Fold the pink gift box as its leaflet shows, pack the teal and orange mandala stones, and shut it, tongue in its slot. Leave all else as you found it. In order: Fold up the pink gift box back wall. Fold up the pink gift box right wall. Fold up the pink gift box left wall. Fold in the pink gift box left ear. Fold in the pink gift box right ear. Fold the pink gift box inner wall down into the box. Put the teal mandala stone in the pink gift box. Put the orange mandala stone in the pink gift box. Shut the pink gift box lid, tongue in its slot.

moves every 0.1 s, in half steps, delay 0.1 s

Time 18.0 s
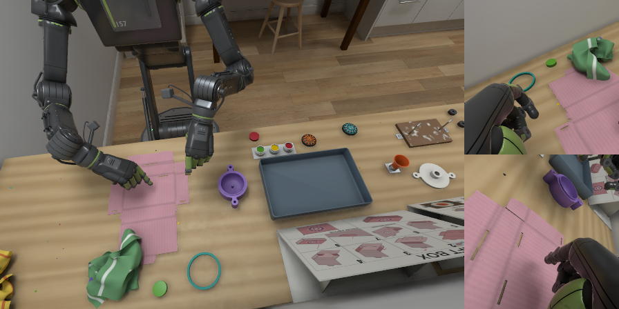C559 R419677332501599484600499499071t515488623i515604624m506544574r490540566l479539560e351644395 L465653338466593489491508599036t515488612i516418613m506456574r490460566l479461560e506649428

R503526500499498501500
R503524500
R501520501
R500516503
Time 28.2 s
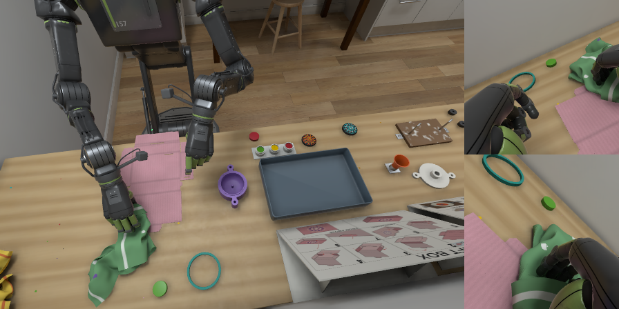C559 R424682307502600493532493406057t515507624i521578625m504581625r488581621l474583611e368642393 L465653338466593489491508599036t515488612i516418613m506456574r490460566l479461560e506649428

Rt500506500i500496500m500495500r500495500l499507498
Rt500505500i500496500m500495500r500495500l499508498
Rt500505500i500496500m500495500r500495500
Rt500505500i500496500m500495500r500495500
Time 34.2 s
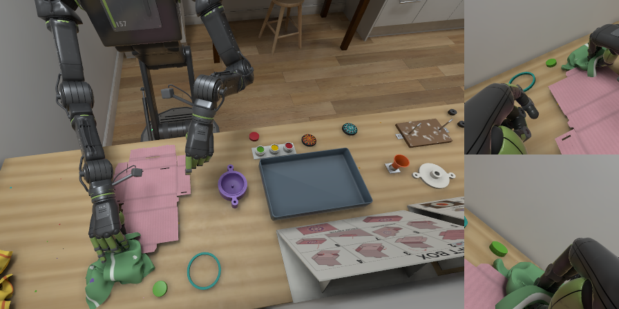C559 R424676282518582446527443422002t515531624i520547625m504547626r488547622l472590609e371641393 L465653338466593489491508599036t515488612i516418613m506456574r490460566l479461560e506649428

R499500484489500497500
R492498486493500498500
R477494478492504500500
R492498486493502498500
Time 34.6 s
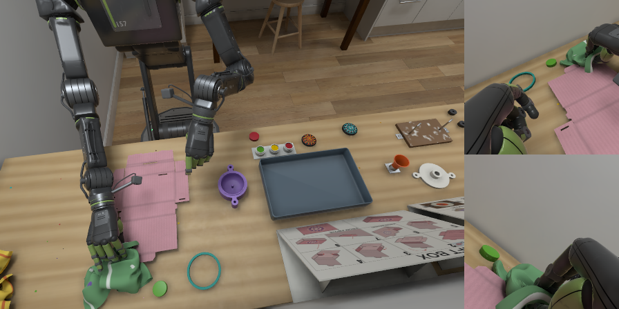C559 R423676276520577440525437427002t515531624i520547625m504547626r488547622l472590609e378637391 L465653338466593489491508599036t515488612i516418613m506456574r490460566l479461560e506649428

R515506505497498497500
R517500509
hold
hold
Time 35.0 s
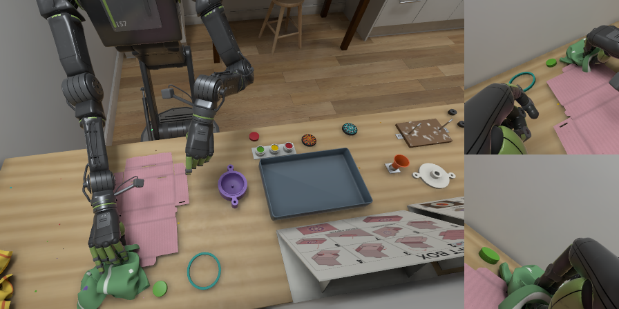C559 R425677275521576438524435428002t515531624i520547625m504547626r488547622l472590609e384631389 L465653338466593489491508599036t515488612i516418613m506456574r490460566l479461560e506649428

R496498504
hold
hold
hold
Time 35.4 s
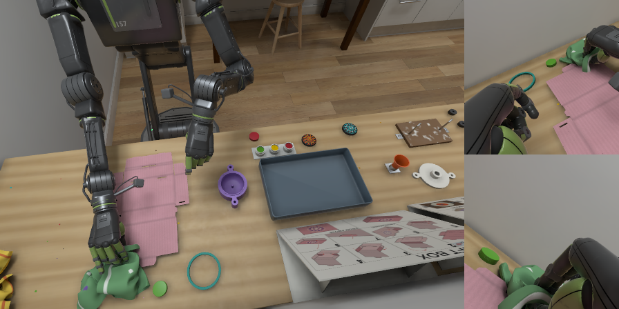C559 R425677275521576438524435428002t515531624i520547625m504547626r488547622l472590609e384630389 L465653338466593489491508599036t515488612i516418613m506456574r490460566l479461560e506649428

hold
Rt502520494i499488495m500493496l500499500
Rt503531487i498482491m501490494
Rt504535484i498480489m501489493l500498500
Rl500498501
Rl500497501
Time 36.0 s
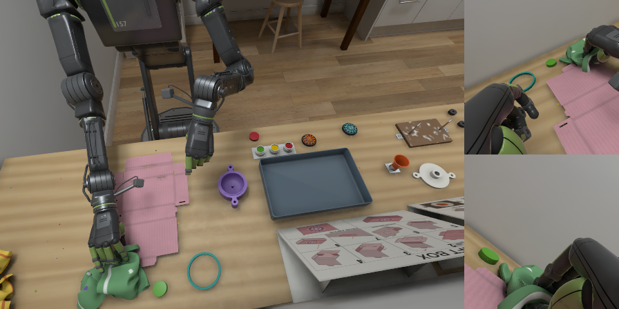C559 R425677275521576438524435428001t516532624i521548625m502547626r488547622l472588609e384630389 L465653338466593489491508599036t515488612i516418613m506456574r490460566l479461560e506649428

Rt504534484
Rl500501500
Rl500501500e489500497
hold
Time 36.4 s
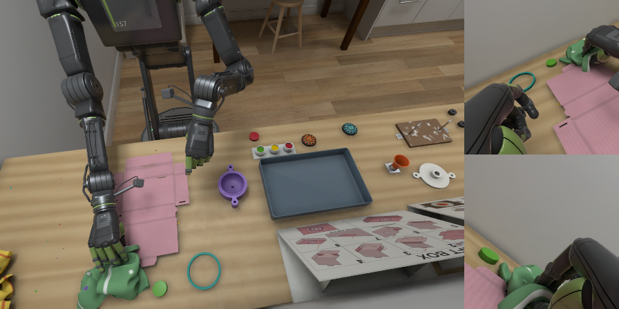C559 R425677275521576438524435428001t516533623i521549625m505548626r488547622l472586610e384630389 L465653338466593489491508599036t515488612i516418613m506456574r490460566l479461560e506649428

R496500504l500501500 L494500503499506496500t500504508i499492511
R496502504 L486504505497518489500t501515513i500481513
R497500506 L479508506495526483500t499522510i500482509
R498500507 L477510505493528481500t501517504
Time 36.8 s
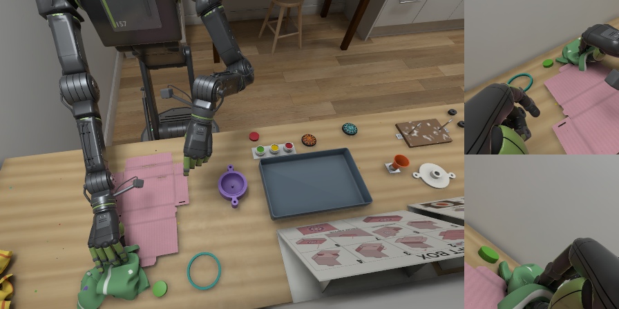C559 R425677275520576438524435428001t516533623i521549625m505548626r488547622l472588610e383628387 L464653338469595490498509600048t515494620i514407624m506456574r490460566l479461560e506649428

R496502507 L474510505495528480500t500508500i500495499
L473510503495528480500t500503499
L472514505495528483500
L473516506495528483500
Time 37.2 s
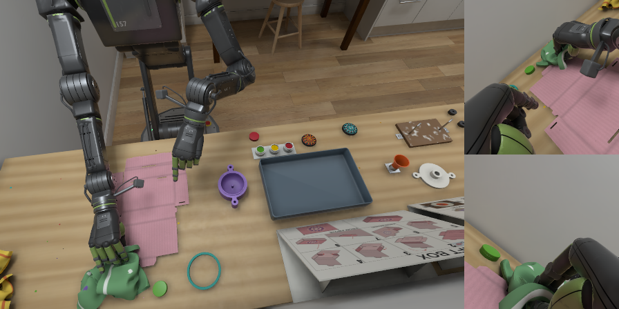C559 R424678275521576438524435428001t516533623i521549625m505548626r488547622l472588610e383629387 L460656339482598492520512597070t516511624i515396624m506456574r490460566l479461560e507647426

L473516506495528480500
L472518505495528480500
L472520505495528483500
L473520506495528483500
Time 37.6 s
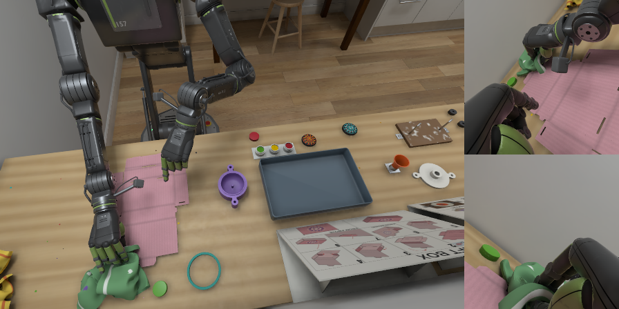C559 R424678275521576438524435428001t516533623i521549625m505548626r488547622l472588610e383628387 L454661340494599491541511590071t515512623i515396624m506456574r490460566l479461560e506646424

L474520505495528480500
L473522506495528480500
L473522506495528483500
L472522505495528483500
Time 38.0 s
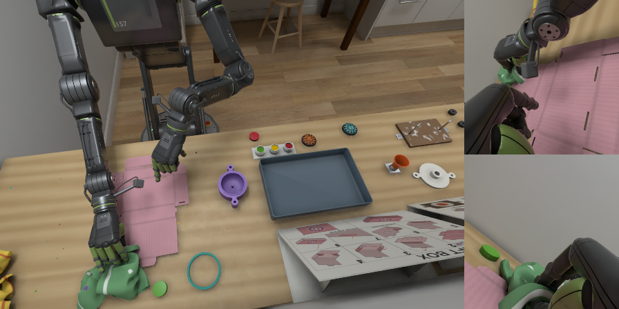C559 R424678275521576438524435428001t516533623i521549625m505548626r488547622l472588610e383628387 L449666340506599487561507579071t515512623i515396624m506456574r490460566l479461560e505645422

L473524503495524483500
L476528501496520487500
L483530500499512493500
L487528498499506496500
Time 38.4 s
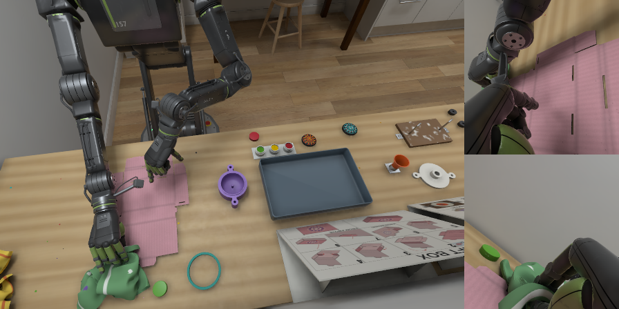C559 R424678275521576438524435428001t516533623i521549625m505548626r488547622l472588610e383628387 L444671341515597482574501567071t515512623i515396624m506456574r490460566l479461560e502645420

L489526497
L490526495
L493526496
L492526497
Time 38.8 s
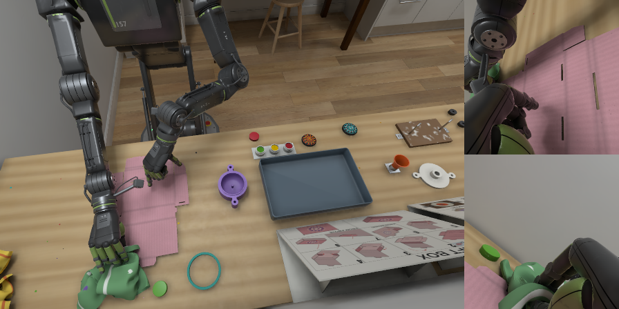C559 R424678275521576438524435428001t516533623i521549625m505548626r488547622l472588610e383628387 L442678339516597482576500565071t515512623i515396624m506456574r490460566l479461560e500646420

L492522497
L496518498
L500514500
L500514503
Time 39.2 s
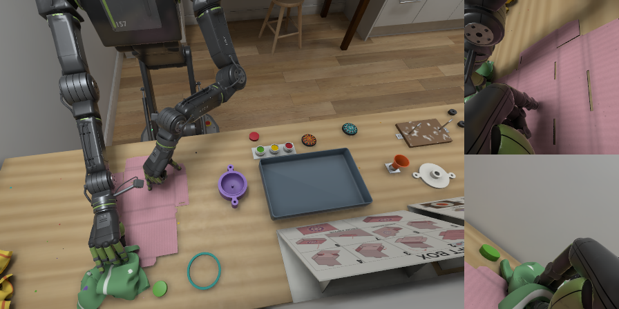C559 R424678275521576438524435428001t516533623i521549625m505548626r488547622l472588610e383628387 L440683338516597481576500565071t515512623i515396624m506456574r490460566l479461560e498647420

L503516503
Li501497499
hold
L503514503t502499501i502496499
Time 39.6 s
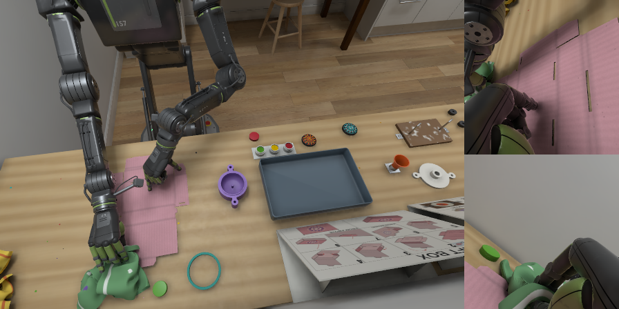C559 R424678276521576438524435428001t516533623i521549625m505548626r488547622l472588610e383628387 L440683338516597480576501565072t514513622i514396624m506456574r490460566l479461560e498648421

Lt502498501
Li502496499
L503514503
Li502497499
hold
L503514509t503498500
